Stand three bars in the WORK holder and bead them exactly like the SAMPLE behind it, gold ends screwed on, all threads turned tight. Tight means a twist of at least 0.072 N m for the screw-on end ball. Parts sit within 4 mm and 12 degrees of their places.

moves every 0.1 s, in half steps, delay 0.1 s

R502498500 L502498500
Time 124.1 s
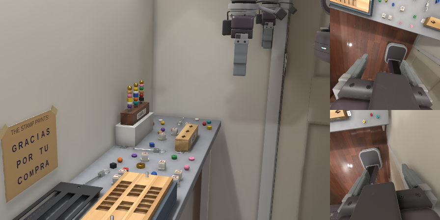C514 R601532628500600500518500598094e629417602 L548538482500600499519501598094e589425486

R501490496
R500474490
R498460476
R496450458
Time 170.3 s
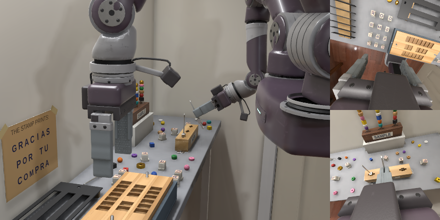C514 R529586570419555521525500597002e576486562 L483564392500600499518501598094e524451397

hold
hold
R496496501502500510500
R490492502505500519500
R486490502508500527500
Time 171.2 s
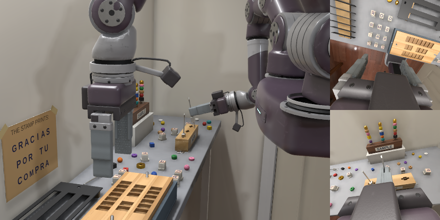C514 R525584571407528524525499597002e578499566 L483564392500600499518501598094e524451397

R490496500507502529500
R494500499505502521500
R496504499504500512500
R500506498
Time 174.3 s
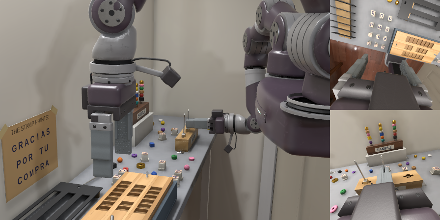C514 R522595572404508525525500597002e578523567 L483564392500600499518501598094e524451397

hold
hold
R508492497
R517478495
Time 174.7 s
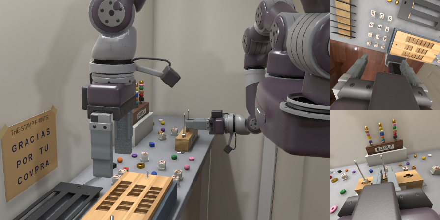C514 R522595571404508525525500597018e578523567 L483564392500600499518501598094e524451397

R519458491e520462509 Le500500502
R507436491502500498500
R492418485503498493500
R480408473506494487500
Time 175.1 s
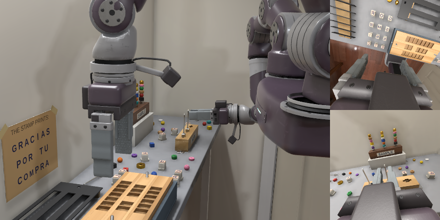C514 R524582569404511525525499597018e580509568 L483564392500600499518501598094e524451397

R468408462509492480500
R458418450510490474500
R453432443512488472500
R452446439515486469500
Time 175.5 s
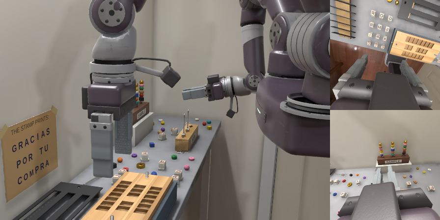C514 R517566561406525521519489598018e572487562 L483564392500600499518501598094e524451397

R452458439518486471500
R452466441520488471500
R453472443520488473500
R452480441522488472500e456440398
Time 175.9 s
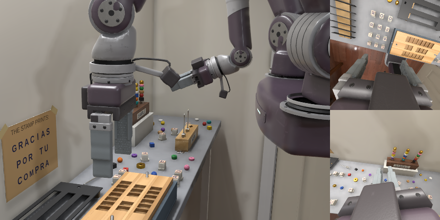C514 R506557548412544518506473596018e557466544 L483564392500600499518501598094e524451397

R453486443524488474500e471450391 Le500502500
R455488444525490476500e478462400
R457490446525490476500e479470414
R456496448525488476500e480474422
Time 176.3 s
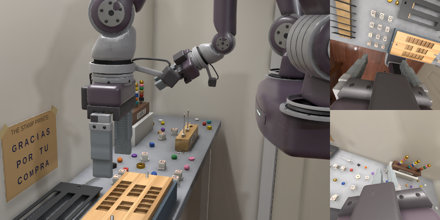C514 R495555536420557520491456589018e550455521 L483564392500600499518501598094e524451397

R458502448520488475500
R461506447512486470500
R464506449505482469500
R466510451499480470500
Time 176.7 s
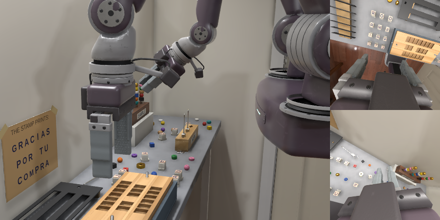C514 R485556524432570521472449581018e546450506 L482564392500600499518501598094e524451397

R466514451497480468500
R466516451497478468500
R471516456498480472500
R479514467499486480500
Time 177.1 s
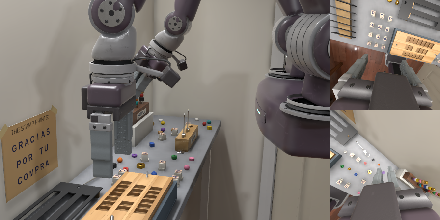C514 R477559513448585510449459575018e542450501 L483564392500600499518501598094e524451397

R482510472498488484500e467504493 Le502500500
R484508472498488484500
R481516469501488482500
R474526460504484475500
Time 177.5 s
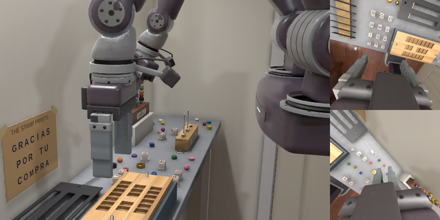C514 R473562507459591505436468570018e536451500 L483564392500600499518501598094e524451397

R469534456508482472500
R469538454510480472500
R469546456512480474500
R470556460514482476500
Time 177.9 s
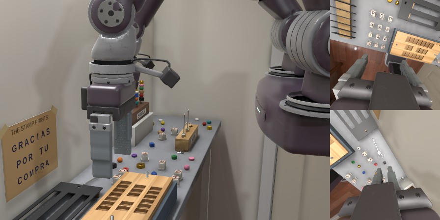C514 R466570497479598507422479558018e525460494 L482564392500600499518501598094e524451397

R470568462517482477500
R472582466515484479500
R480586473512488484500
R487580484509492491500
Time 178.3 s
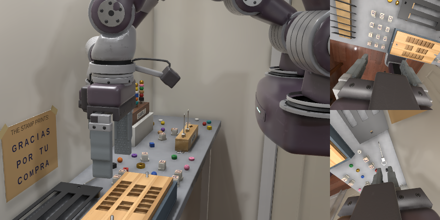C514 R459587489496598517412488546018e512479486 L482564392500600499518501598094e524451397

R495562493503494495500
R500538498
R502520500
R502512502
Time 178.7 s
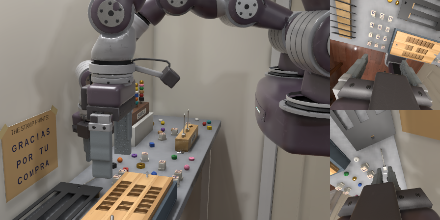C514 R457599487499598520410490542018e507494482 L483564392500600499518501598094e524451397

R502506502
hold
hold
hold
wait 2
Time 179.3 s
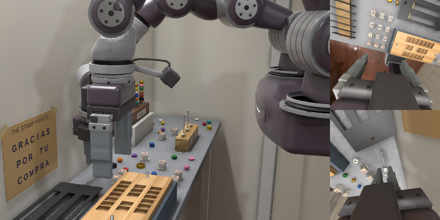C514 R457600487498598520410490542018e507495482 L483564392500600499518501598094e524451397

R503498504
hold
hold
hold
R502510502500502500496
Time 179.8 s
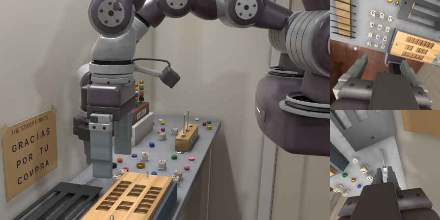C514 R457600487498598519410490542018e507495483 L483564392500600499518501598094e524451397

R500522502
R501534504
R500536502
R502530502
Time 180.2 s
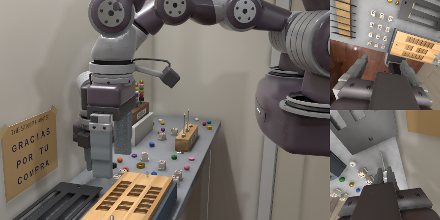C514 R457607487499598520410490543014e506501483 L482564392500600499518501598094e524451397

R502520502
R504512501
R504508499
R502506500
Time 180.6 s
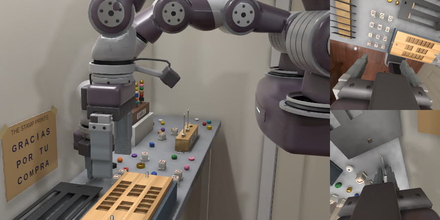C514 R457611487499598520410490543014e505504483 L483564392500600499518501598094e524451397

hold
R500502502500502500500
hold
hold
